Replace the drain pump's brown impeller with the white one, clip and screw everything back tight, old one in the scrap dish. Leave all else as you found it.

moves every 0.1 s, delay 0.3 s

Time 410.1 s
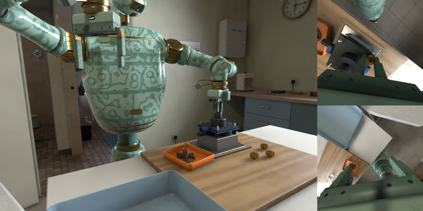C509 R460494379500600500403500524110e389449382 L561548448500600500571500571023e592495512

L500500501499556499500e497508502
L500500501499556499500
L500500501500556500500
L500500501500551499500
L500500501500533499500
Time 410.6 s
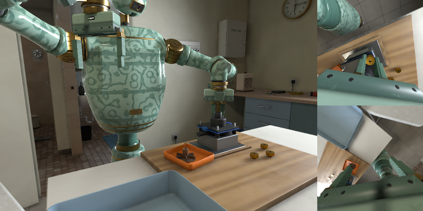C509 R460494379500600500403500524110e389449382 L561548447500600500597500477023e591498513

hold
L500500501500502500500
hold
hold
L500500501500477500510
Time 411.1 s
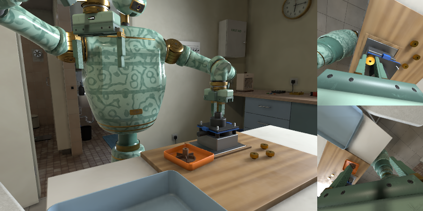C509 R460494379500600500403500524110e389449382 L561548447500600500559500419023e590500513

L500500501500454500508
L500500501500444500500
L500499500500444500500
L500499500500444501500
L500499500500445501500
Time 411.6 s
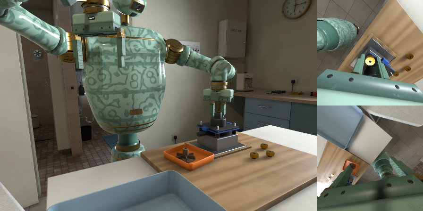C509 R461494379500600500403500524110e390449382 L561548448500600500587500450030e591499513

L500500500500444500500
L500499500500445500500
L499499500500445500500
L499499500500445500500
L500500500500444501500
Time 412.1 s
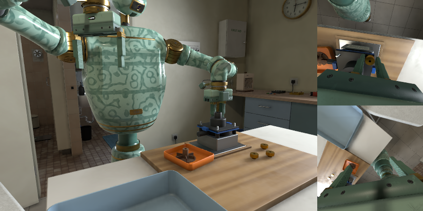C509 R461494379500600500403500524110e389449382 L561548448500600500592500539030e592496512

L500500500500444501500
L500500501500445500500
L500499501500445500500e500500499
L500499500500444501500
L499500500500445501500
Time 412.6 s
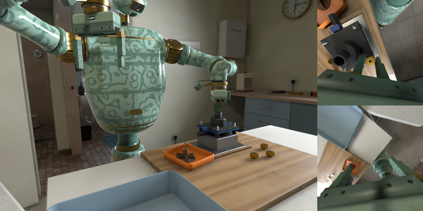C509 R461494379500600500403500524110e389449382 L561548448500600500504500600030e593493512

L500499500500444500500
L500499501500445500500
L500499500500445501500
L499500500500444501500
L500500500500444501500
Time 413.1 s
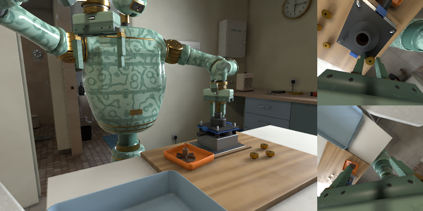C509 R461494379500600500403500524110e390450382 L561548448501600500417501556030e593492512

L500500501500445501500
L500499500500445500500
L499499500500445500500
L499499500500445501500
L500500501500444501500
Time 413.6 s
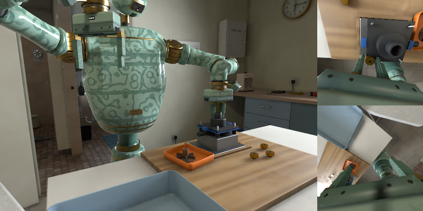C509 R460494379500600500403500524110e390450382 L561548448500600500409500458030e594490511

L500500501500443500500
L500499500500451500487
L500499500500490500500
L500500500500531500500
L500500500500552500500
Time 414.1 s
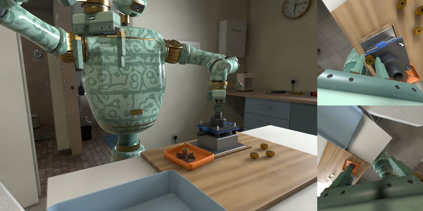C509 R461494379500600500403500524110e390450382 L561548448500600500487500401030e594488511

L500500500500556500493
L500500500500556500504
L500500500500555500500
L500500500500556500500
L500500500500557499500
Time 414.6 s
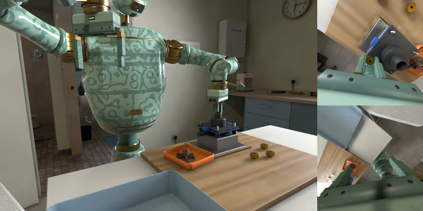C509 R460494379500600500403500524110e390450382 L561548448500600500431500427022e594489511

L500500500499556499500
L500500500499555499500
L500500500500555499500
L500500500500556499500
L500500500500556499500
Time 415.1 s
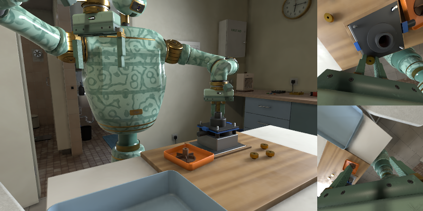C509 R460494379500600500403500524110e390450382 L561548448500600500402500521023e594491511

L500500500500555499500
L500500500500556499500
L499500500499556499500
L499500500499556500500e497507502
L499500500500555500500
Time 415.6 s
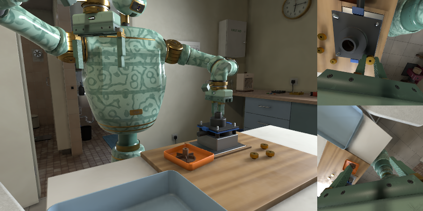C509 R460494379500600500403500524110e390450382 L561548448500600500466500594023e593492512

L500500500500555500500
L500500500500556500500
L500500501499556500500
L500500501499556500500
L500500501500557499500
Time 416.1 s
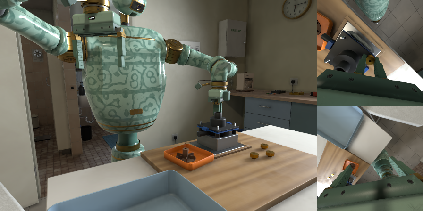C509 R460494379500600500403500524110e389449382 L561548448500600500563500578022e592495512

L500500501500556499500
L500500501500556500500
L500500501500556500500
L500500501499556500500
L500500501499552500500e497508502
